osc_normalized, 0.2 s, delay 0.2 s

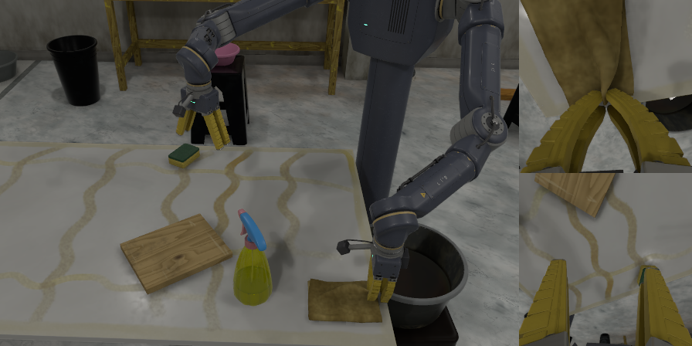R 710 -205 203, 0 0 -100, 10 -100 0, 110. L 734 377 14, 1 0 -100, -85 -53 -1, 0. Camera 1504 650 902, -63 -52 -57, -64 77 0

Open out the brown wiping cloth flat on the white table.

[0.000, 0.000, 0.000, 0.000, 0.000, 0.000, -1.00, -0.008, -0.004, 0.024, 0.000, 0.000, 0.000, 1.00]
